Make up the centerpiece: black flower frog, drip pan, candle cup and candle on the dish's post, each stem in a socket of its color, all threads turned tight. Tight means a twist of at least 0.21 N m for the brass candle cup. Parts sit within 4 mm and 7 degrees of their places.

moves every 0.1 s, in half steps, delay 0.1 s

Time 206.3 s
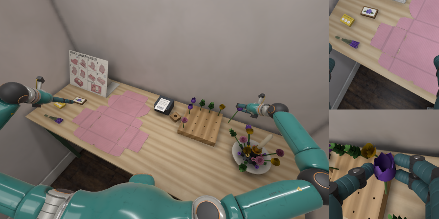C550 R609668391484571569592536484024t500479645i512520646m488521646e606620277 L365628376484576563598522498126t500575645i512426647m488426647e336620287

R599508444480536515500
R596512442481536516500
R592514440483538515500
R592516437484538513500
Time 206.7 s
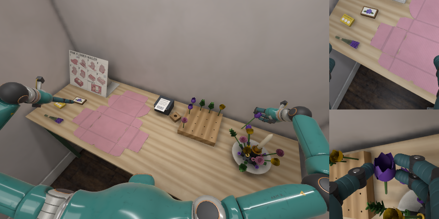C550 R630670379492579561579543455024t500479645i512520646m488521646e607620274 L365628376484576563598522498126t500575645i512426647m488426647e336620287

R590520433485538511500
R589522430486538510500
R587526426486538510500
R583528426489536509500
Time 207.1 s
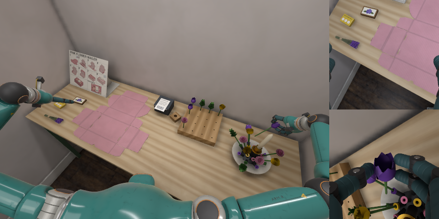C550 R650674364502585553559542431024t500480645i512520646m488521646e608620271 L365628376484576563598522498126t500575645i512426647m488426647e336620287

R578532422490534508500
R574534417491534506500
R562538421492530504500
R545538434493524503500
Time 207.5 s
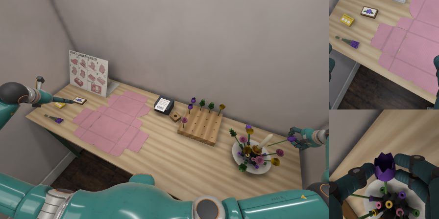C550 R667681347509589546536540416024t500480645i512520646m488521646e608622268 L365628376484576563598522498126t500575645i512426647m488426647e336620287

R524528458496516502500
R505516482499508502500
hold
hold
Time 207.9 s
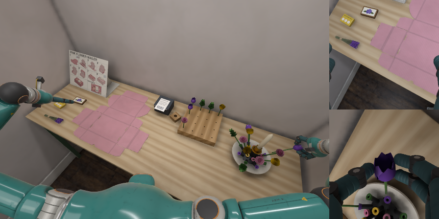C550 R671687339512590543527538412024t500480645i512520646m488521646e609622265 L365628376484576563598522498126t500575645i512426647m488426647e336620287

hold
R493504500
R487506501
R482508498497498501500
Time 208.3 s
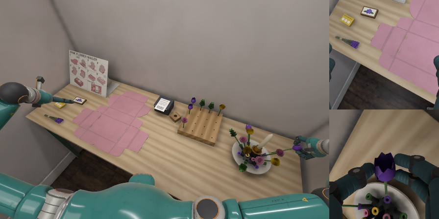C550 R670687339512590542527538412024t500480645i512520646m488521646e609622265 L365628376484576563598522498126t500575645i512426647m488426647e336620287

R478508497
R475512497
R478514500
R483512500
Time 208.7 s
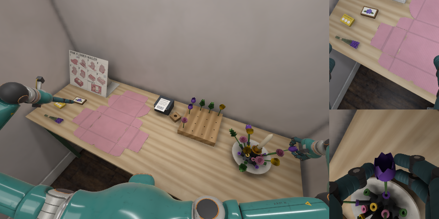C550 R666690338512590542528537411024t500480645i512520646m488521646e608620262 L365628376484576563598522498126t500575645i512426647m488426647e336620287

R487510501
hold
hold
R500500500
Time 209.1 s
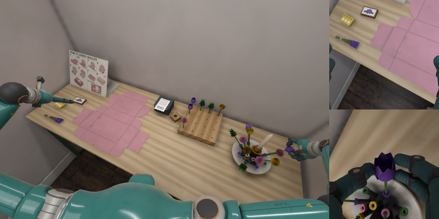C550 R664691339512590542528537411024t500480645i512520646m488521646e608619260 L365628376484576563598522498126t500575645i512426647m488426647e336620287

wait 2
R490508500
R483514500
R480518501
R480516501
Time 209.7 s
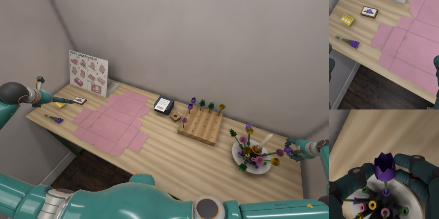C550 R662693339512590542528537411024t500480645i512520646m488521646e608619259 L365628376484576563598522498126t500575645i512426647m488426647e336620287

R487510501
hold
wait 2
Rt500502499m500499500
Rt500501500i500499500
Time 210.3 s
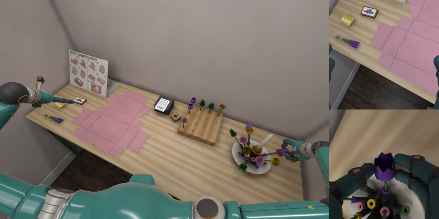C550 R659695339512590542528537411024t500480645i512520646m488521646e608619258 L365628376484576563598522498126t500575645i512426647m488426647e336620287

Rt500499500i500501500m500501500
R498496499t500498500i500502500m500502500
R497486493t500496500i500504500m500504500
R496470485500498500500t500495500i500505500m500505500
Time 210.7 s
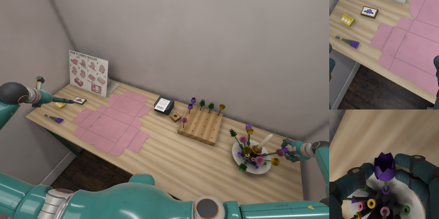C550 R659695339512590542528537411026t500478645i512521646m488522646e608618258 L365628376484576563598522498126t500575645i512426647m488426647e336620287

R491442477500496500500t500492500i500507500m500506500
R484420477500492500500m500505500
R472412498501482498500
R459418528504472498500
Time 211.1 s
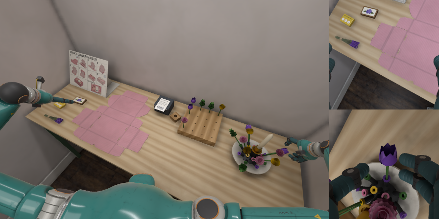C550 R657683335511590542530537412040t500471646i512528647m488528646e606614252 L365628376484576563598522498126t500575645i512426647m488426647e336620287

R445432555504466498500
R435446569507462497500
R427460574508460496500
R425468574511458495500
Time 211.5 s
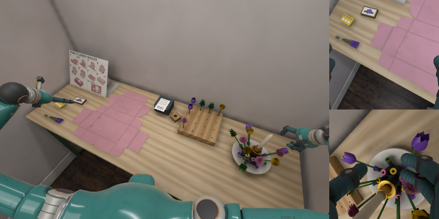C550 R646668345502588547551539423043t500469645i512529647m488529646e606614253 L365629376484576563597522498126t500575645i512426647m488426647e336620287

R420480574511458495500
R418486570513458495500
R417492567515456493500
R414498565517456492500
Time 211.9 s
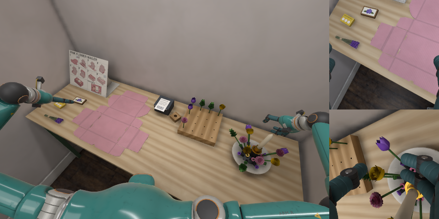C550 R628663360490585552573542446043t500469645i512529647m488529646e607616259 L365628376484576563597522498126t500575645i512426647m488426647e336620287

R414502562518458491500
R411506558520458489500
R410508557522458489500
R409510554524460490500
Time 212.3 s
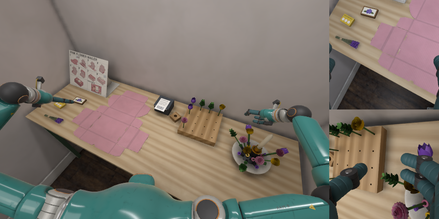C550 R609663374478579558589541478043t500469645i512529647m488529646e608618266 L365628376484576563597522498126t500575645i512426647m488426647e336620287

R408514553524460490500e498510535
R409516551525462488500e498512535
R407516550526464487500e497514537
R404522548526466487500
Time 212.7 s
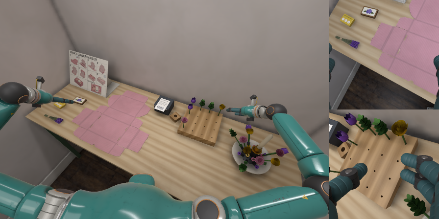C550 R589665385466570563593534512043t500469645i512529647m488529646e607621273 L365628376484576563597522498126t500575645i512426647m488426647e336620287

R404522548528468488500
R404526548527470489500
R403526550527472489500
R403526550528474488500
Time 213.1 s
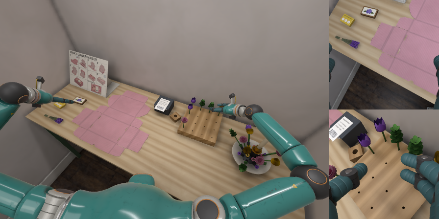C550 R568670395457561567590520540043t500469645i512529647m488529646e606626283 L365628376484576563598522498126t500575645i512426647m488426647e336620287

R409530547525478488500e480530561
R420530542521482490500e479526556
R447524531515488493500
R473518518508494496500
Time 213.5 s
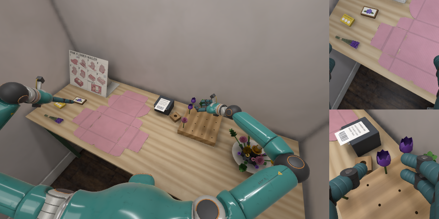C550 R548676406450552569582504557043t500469645i512529647m488529646e602632295 L365628376484576563597522498126t500575645i512426647m488426647e336620287

R493506507
hold
hold
hold
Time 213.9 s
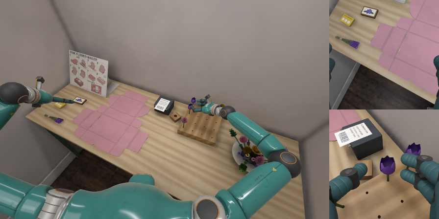C550 R545678408449551570581500559043t500469645i512529647m488529646e601635298 L365628376484576563598522498126t500575645i512426647m488426647e336621287

R497506505t500503500i500498500m500498500
R495514511502498501500t500511497i500492498m500492498
R493524517t500504499i500497499m500497499
R494530520t500512497i500490498m500490498
R489532519t500497501i500502501m500502501
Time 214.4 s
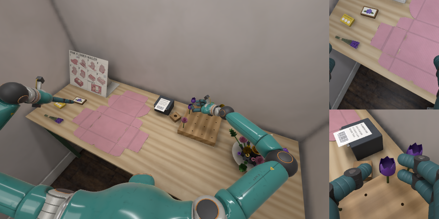C550 R544681410448550569580500560031t500476644i512524645m488524645e600637300 L365628376484576563598522498126t500575645i512426647m488426647e336621287

R489536519
R489534519t500493502
R488532518
R491526513
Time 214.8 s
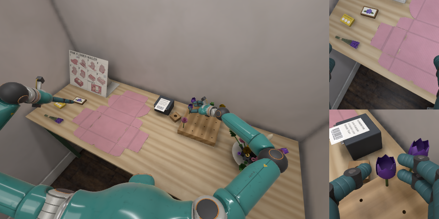C550 R541688414448550569580500560034t500474645i512525646m488525646e597643305 L365628376484576563598522498126t500575645i512426647m488426647e336621287

R493520510
R495510504
R499504502
hold
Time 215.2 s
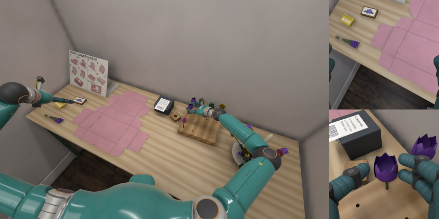C550 R540693416448550569580500560036t500473645i512526646m488526646e595646307 L365628376484576563598522498126t500575645i512426647m488426647e336621287

hold
Rt500504500i500496500m500497500
Rt500505500m500496500
Ri500496500m500496500
Rt500505500i500496500m500496500
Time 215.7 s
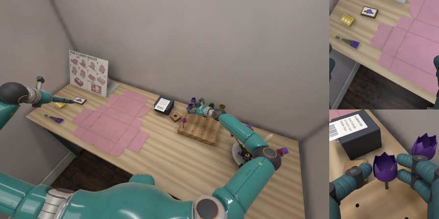C550 R540693416448550570580500560030t500477645i512523646m488523646e595646307 L365628376484576563598522498126t500575645i512426647m488426647e336621287

Rt500505500i500496500m500496500
Rt500499500i500496500m500501500
Rt500503499i500498500m500498500
Ri500499499m500498499
R500498500t500505498i500499499m500497499
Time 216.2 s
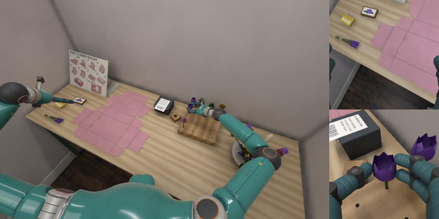C550 R540693416448550570580500560027t500477646i512521647m488522647e595646307 L365628376484576563598522498126t500575645i512426647m488426647e336621287

R500486500i500498499
R500466500t500504499
R500436500
R501416496e505444493
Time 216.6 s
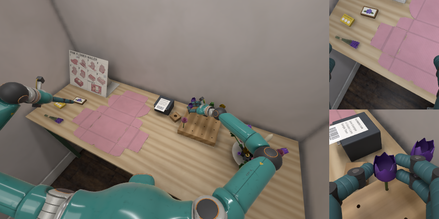C550 R540689416448550570580500560026t500479645i512521646m488522646e596644307 L365628376484576563598522498126t500575645i512426647m488426647e336621287

R506424480498496492500e509442484
R517450458494492484500e515450471
R529476433488486475500
R535490415487482469500
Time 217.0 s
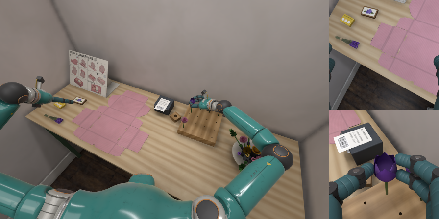C550 R541675412449554567578496562025t500479645i512521646m488522646e598633303 L365628376484576563598522498126t500575645i512426647m488426647e336620287

R536502408485478465500
R536508408483476464500
R535510410482472466500
R536512413482470466500
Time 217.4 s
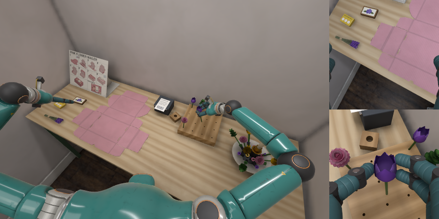C550 R549675393456572554566485574025t500479645i512521646m488522646e603625292 L365628376484576563598522498126t500575645i512426647m488426647e336620287

R536514413481468468500
R536516413480468469500
R537518414478468472500e507484473
R537520414477468474500e502484472
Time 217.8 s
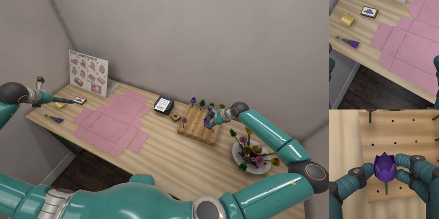C550 R557678373466587534543483588025t500479645i512521646m488522646e605622284 L365628376484576563598522498126t500575645i512426647m488426647e336620287

R540520414477468477500
R540526414478468480500
R543524423481472482500
R543528435483476486500
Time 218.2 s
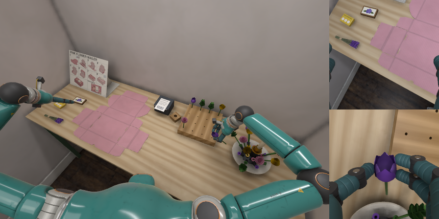C550 R566683354476596513519492598025t500480645i512521646m488522646e606619277 L365628376484576563598522498126t500575645i512426647m488426647e336620287

R532522457488484492500
R518514481493492495500
R508506496
R502502501
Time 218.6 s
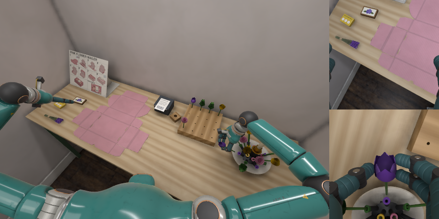C550 R573687344483598502506499600025t500480645i512521646m488522646e607619273 L365628376484576563598522498126t500575645i512426647m488426647e336620287

hold
hold
R506502499
R511504498
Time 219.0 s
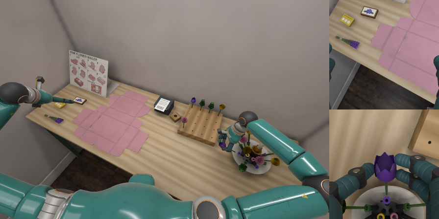C550 R574688344483599501506500600025t500480645i512521646m488522646e607619273 L365628376484576563598522498126t500575645i512426647m488426647e336620287

R518506498
R522508496
R522510496
R521510498
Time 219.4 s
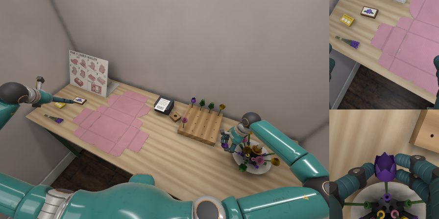C550 R578689344483599501506500600025t500480645i512521646m488522646e607619271 L365628376484576563598522498126t500575645i512426647m488426647e336620287

R517510500
R513510499
hold
hold
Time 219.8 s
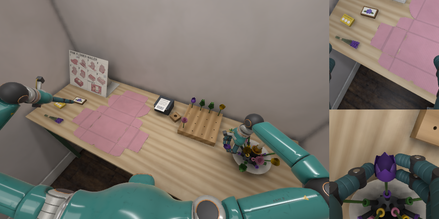C550 R581691343483599501506500600025t500480645i512521646m488522646e607619271 L365628376484576563598522498126t500575645i512426647m488426647e336620287

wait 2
R510508500
R517516500
R521518498
R520516499
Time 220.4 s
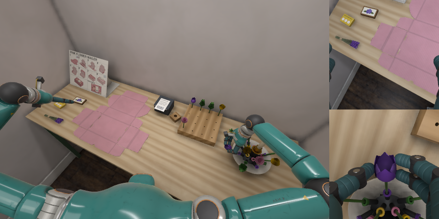C550 R583693343483599501506500600025t500480645i512521646m488522646e608620270 L365628376484576563598522498126t500575645i512426647m488426647e336620287

R513510499
hold
hold
hold
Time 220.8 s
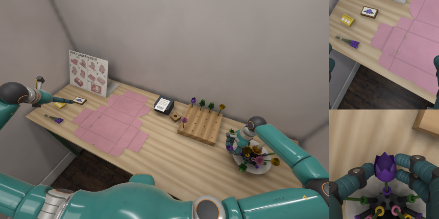C550 R586695343483599501506500600025t500480645i512521646m488522646e608620270 L365628376484576563598522498126t500575645i512426647m488426647e336620287

hold
Rt500501500m500499500
R500498500t500499500i500499500m500499500
Rt500498500i500502500m500502500
R500496500t500497500i500503500m500503500
R503484499t500496500i500505500m500505500
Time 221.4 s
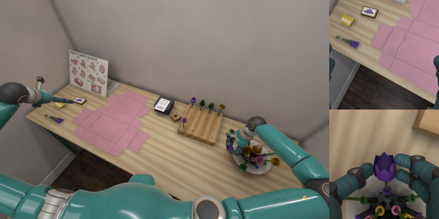C550 R586695343483599501506500600027t500478645i512522646m488522646e608620270 L365628376484576563598522498126t500575645i512426647m488426647e336620287

R504468501502498501500t500492500i500507500m500507500
R507446505504490498500m500505500
R503434509506480495500
R487442530511460488500
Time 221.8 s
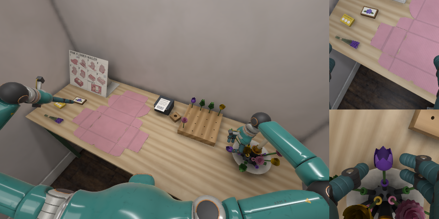C550 R587686344484599503501497600041t500470646i512528646m488529646e608619269 L365628376484576563598522498126t500575645i512426647m488426647e336620287

R469460552516438480500
R457474565518424474500e490504561
R456482567515422471500e486500563
R456486564512420469500
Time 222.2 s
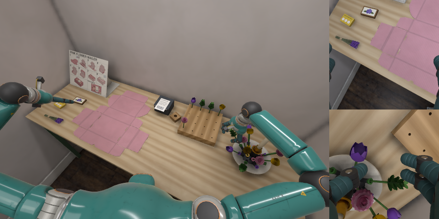C550 R580678355497599510455490589043t500470645i512529646m488529646e606619276 L365628376484576563597522498126t500575645i512426647m488426647e336620287

R457490563511418466500
R458494561508416464500
R459494559503418461500
R459494559498420460500e468502568
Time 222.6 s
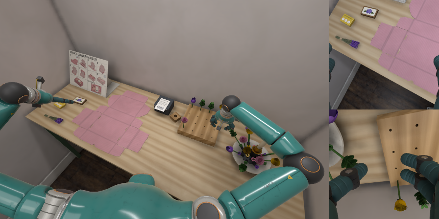C550 R570676370516597520408507539043t500470645i512529646m488529646e601620294 L365628376484576563597522498126t500575645i512426647m488426647e336620287

R459494559495418458500e463496564
R460496558492420455500
R459494557490420452500
R459502557484422450500
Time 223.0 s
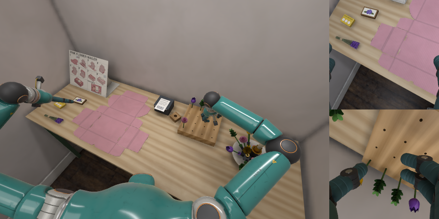C550 R563675381530591528407534488043t500470645i512529646m488529646e594620304 L365628376484576563597522498126t500575645i512426647m488426647e336620287

R459496559482424449500
R460498558477428448500
R460500558474430446500e435488555
R459500559473432445500
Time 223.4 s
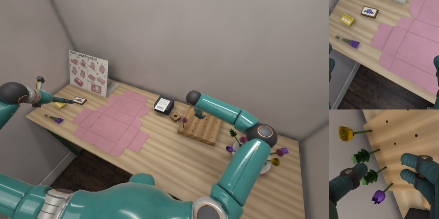C550 R555674394545581537447558438043t500470645i512529646m488529646e583620318 L365628376484576563597522498126t500575645i512426647m488426647e336620287

R458500561471436444500
R458500561466440443500
R459502564465444442500
R457504565463446441500
